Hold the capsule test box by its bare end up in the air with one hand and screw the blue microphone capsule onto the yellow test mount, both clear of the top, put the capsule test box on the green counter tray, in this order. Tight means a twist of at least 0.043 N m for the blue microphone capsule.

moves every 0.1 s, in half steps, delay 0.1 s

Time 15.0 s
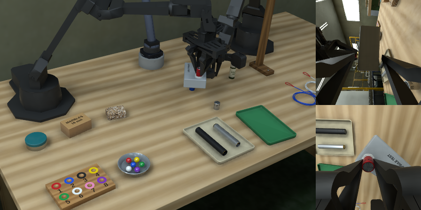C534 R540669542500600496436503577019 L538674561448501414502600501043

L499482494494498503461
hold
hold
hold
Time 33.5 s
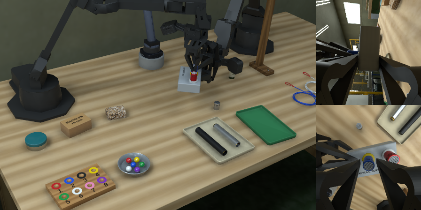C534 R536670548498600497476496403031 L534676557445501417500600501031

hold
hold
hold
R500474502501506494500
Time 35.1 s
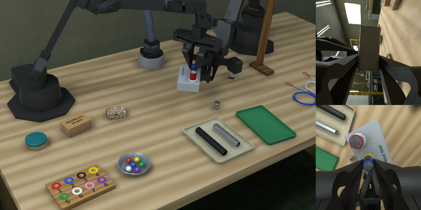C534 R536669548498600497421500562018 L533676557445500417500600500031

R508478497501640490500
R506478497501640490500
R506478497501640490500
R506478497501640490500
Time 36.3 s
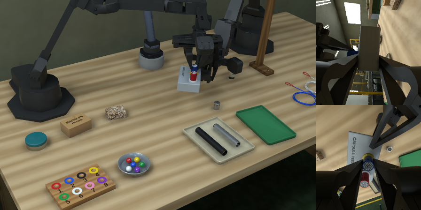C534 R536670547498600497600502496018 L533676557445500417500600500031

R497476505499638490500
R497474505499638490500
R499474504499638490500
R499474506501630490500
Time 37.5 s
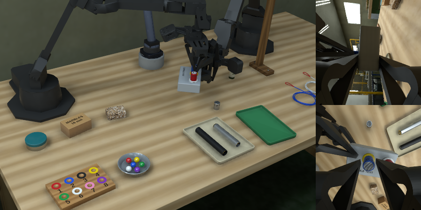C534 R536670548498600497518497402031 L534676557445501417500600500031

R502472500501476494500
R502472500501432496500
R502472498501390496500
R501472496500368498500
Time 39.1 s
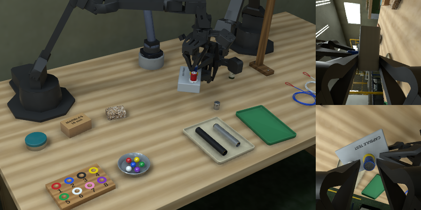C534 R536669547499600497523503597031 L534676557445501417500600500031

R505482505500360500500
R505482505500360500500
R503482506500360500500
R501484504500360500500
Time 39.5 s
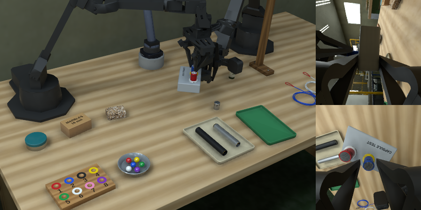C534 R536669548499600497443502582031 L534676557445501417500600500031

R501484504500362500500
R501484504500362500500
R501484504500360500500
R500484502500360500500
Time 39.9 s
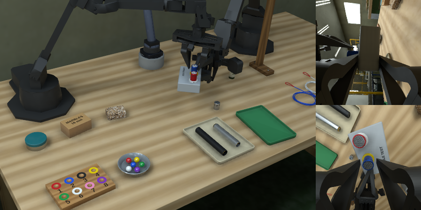C534 R536669548499600497401499513031 L534676557445501417500600500031

R500484500500360500500
R500484500500360500500
R500482498500362500500
R498482498500362500500
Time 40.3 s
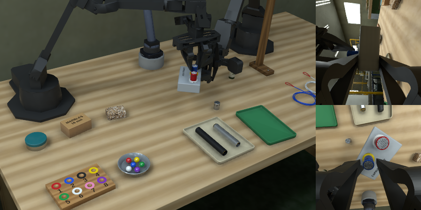C534 R536669548499600497424497435031 L534676557445501417500600500031

R498482498500386498500
R500482498500430498500
hold
hold
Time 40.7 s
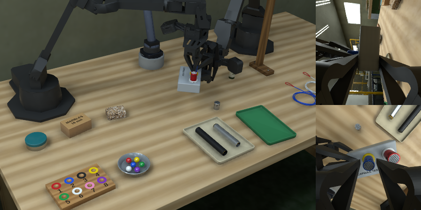C534 R536670548498600497475497403031 L534676557445500417500600500031

R502476498499498494469
hold
hold
hold
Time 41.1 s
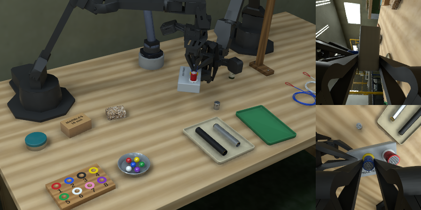C534 R536670548498600497476496403019 L534676557445500417500600500031

R502476500501508494500
R502476502501546492500
R502476502501592492500
R502476502501626490500
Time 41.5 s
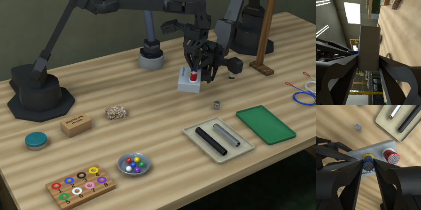C534 R536670548498600497455496411019 L534676557445500417500600500031

R504478501499638490500
R506478501499640490500
R506478499499638490500
R506478499501638490500
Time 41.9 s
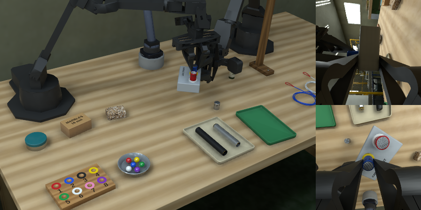C534 R536669548498600497404498473019 L533676557445500417500600500031

R508478499501640490500
R508478497501640490500
R508478497501640490500
R507478495501640490500
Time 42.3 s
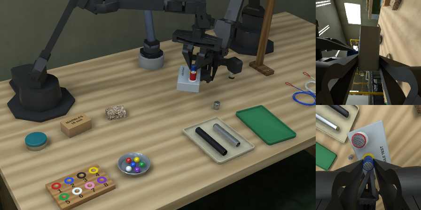C534 R536669548499600497415500553019 L533676557445500417500600500031

R507478495501640490500
R507478493501640490500
R507478493501640490500
R507478493501640490500
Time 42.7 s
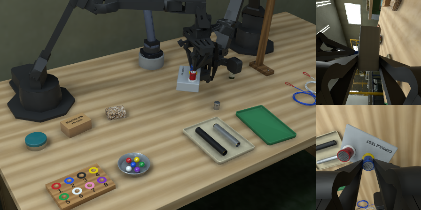C534 R536669548499600497482502598019 L533676557444500417500600500031

R507478493501642490500
R505480493501640490500
R503480493499640490500
R503480493499640490500
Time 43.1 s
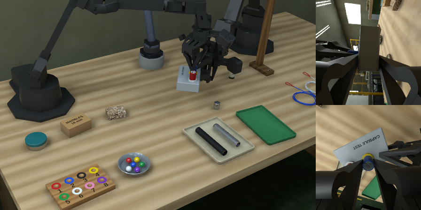C534 R536669547499600497561503579019 L533676557445500417500600500031

R501480494499640490500
R501480496501640490500
R499480496501640490500
R498480498501640490500
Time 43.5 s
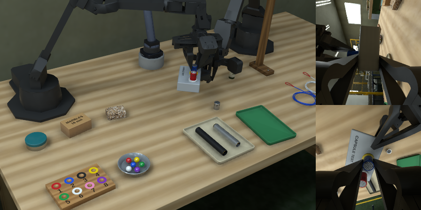C534 R536670547499600497600501507019 L533676557445500417500600500031

R498478498499640490500
R498476500499640490500
R498476500499640490500
R498476500499638490500
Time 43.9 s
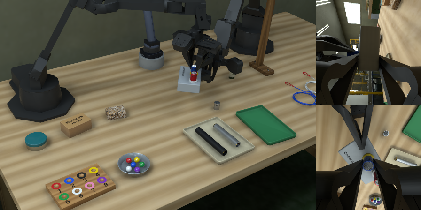C534 R536670547499600497571499430019 L534676557445501417500600501031

R498476502499630490500
R498476500499592492500
hold
R498476500499516494500
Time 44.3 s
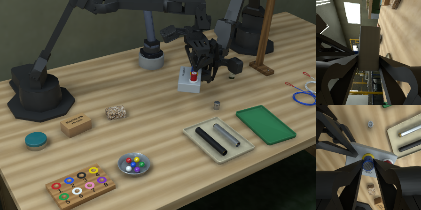C534 R536670547498600497519497402019 L534676557445501417500600501031

hold
hold
R498474500499500494512
hold
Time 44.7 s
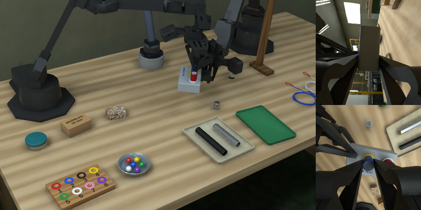C534 R536670547498600497518497402021 L534676557445501417500600501031

R500474500
hold
R500474500501492494500
R502474500501456496500
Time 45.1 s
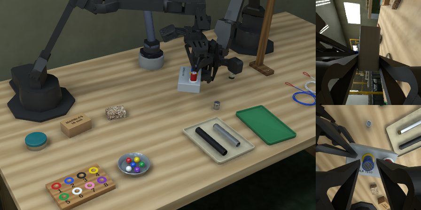C534 R536670547498600497518497402031 L534676557445501417500600500031

R502474498501414496500
R502474498500384498500
R503474495500374498500
R505476495500372498500
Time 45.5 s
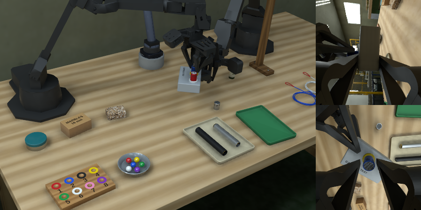C534 R536670547498600497570499429031 L534676557445501417500600500031

R505476495500372498500
R508476497500372498500
R508476497500372498500
R508478497500370498500
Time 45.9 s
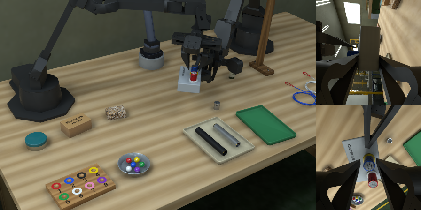C534 R536669547499600497600501499031 L534676557445501417500600500031

R506482499500370498500
R506484499500372498500
R506484499500372498500
R506484499500370500500
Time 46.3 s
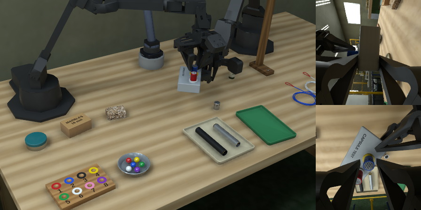C534 R536669547499600497572503570031 L534676557445501417500600500031

R506484499500370500500
R506484501500372500500
R506486501500372500500
R504486501500370500500
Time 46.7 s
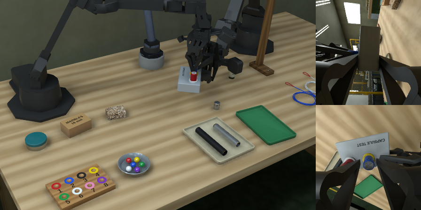C534 R537669547500600497502503600031 L534676557445501417500600500031

R505486503500370500500
R503486504500370500500
R503486504500370500500
R501486506500370500500
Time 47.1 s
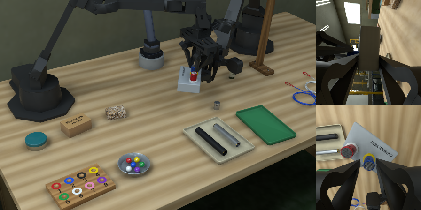C534 R537669547500600497431502572031 L534676557445501417500600500031

R501486506500370500500
R499486504500370500500
R498486502500368500500
R498486502500370500500
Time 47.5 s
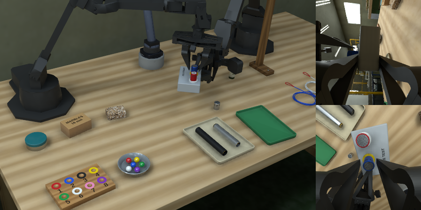C534 R536670548499600497400499503031 L534676557445501417500600500031

R500482500500370500500
R500480500500370500500
R500480500500370500500
R500480500500370500500
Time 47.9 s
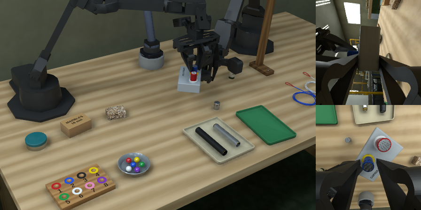C534 R536670548499600497427497431031 L534676557445501417500600500031

R498480498500378500500
R498480498500414498500
hold
hold
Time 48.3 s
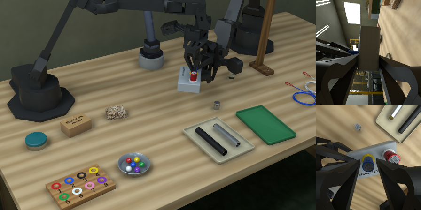C534 R536670548498600497475496403031 L534676557445501417500600500031

hold
R502476500499498494469
hold
hold
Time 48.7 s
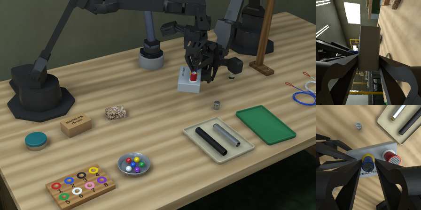C534 R536671548498600497477496403019 L534676557445501417500600500031

hold
R502476498501508494500
R502476500501546492500
R502474500501592490500
R504474499501626490500
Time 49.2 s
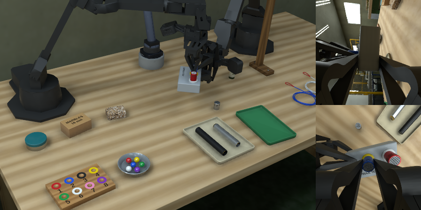C534 R536671548498600497463496407019 L534676557445501417500600500031

R504474499499636490500
R504474499499638490500
R506474499499638490500
R508476497499638490500
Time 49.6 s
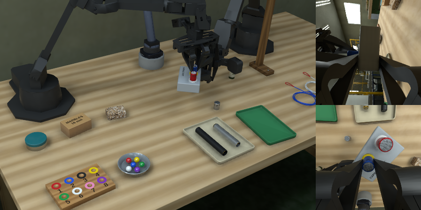C534 R536670548498600497407497462019 L533676557445500417500600500031

R508478497499640490500
R507478495501640490500
R507478495501640490500
R507478495501640490500
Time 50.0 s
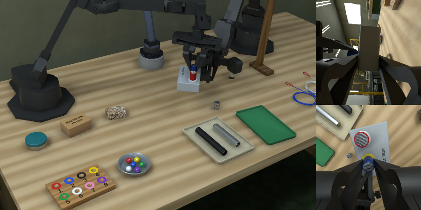C534 R536670548498600497410499543019 L533676557445500417500600500031

R509478493499640490500
R509478493499640490500
R507478493499640490500
R505478493499640490500
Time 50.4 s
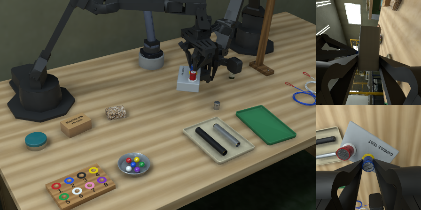C534 R536670548498600497472502596019 L533676557445500417500600500031

R505478493499640490500
R505478493499640490500
R505478495498640488500
R505478495498640488500
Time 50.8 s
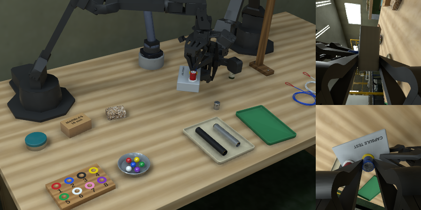C534 R536670547498600497553503585019 L533676557445500417500600500031

R505478495498640488500
R501478496501638490500
R502478498501638490500
R500478498501640490500
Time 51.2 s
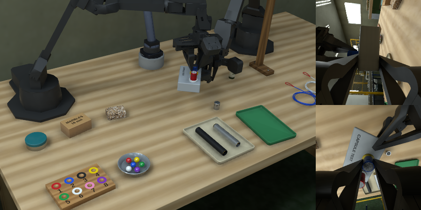C534 R537670547499600497598502518019 L534676557445500417500600500031

R500478498501640490500
R498478498499640490500
R498476498499638490500
R498476498499640490500
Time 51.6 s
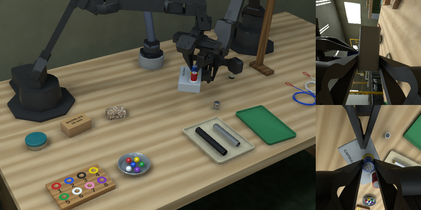C534 R536671547498600497579500439019 L534676557445500416500600501031

R498476500499632490500
R500476498499594490500
R500474498
hold
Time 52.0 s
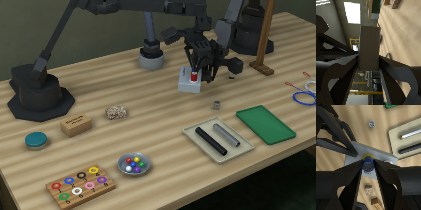C534 R536671547498600497521497402019 L534676557445501416500600501031

hold
R500474498499502494512
hold
hold
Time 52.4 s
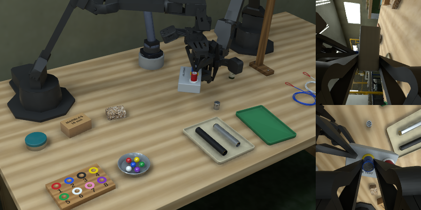C534 R536671547498600497519497402023 L534676557445501416500600500031

hold
R500474498499478494500
R499474496499436496500
R501474496499398496500
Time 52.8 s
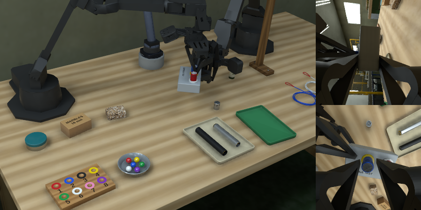C534 R536671547498600497525497403031 L534676557445501417500600500031

R501472496502376498500
R503472495502372498500
R503472495502372498500
R505474495501372496500
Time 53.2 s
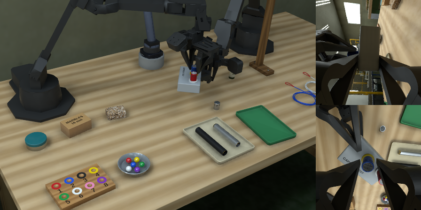C534 R536671547498600497583500443031 L534676557445501417500600500031

R506474497501372496500
R508476499499370496500
R508476499499372496500
R508476501499370496500
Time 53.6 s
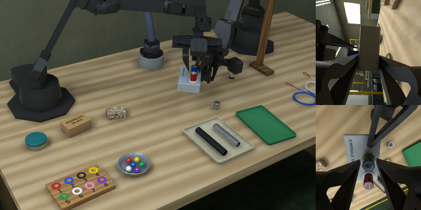C534 R536671546498600497598502518031 L534676557445501417500600500031

R508476501500370498500
R508476503500370498500
R508478503500372498500
R507482505500370498500
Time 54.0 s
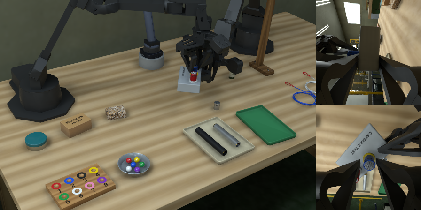C534 R537670546499600497558503581031 L534676557445501417500600500031

R505484505500370500500
R505486505500370500500
R505486505500372500500
R505486505500370500500
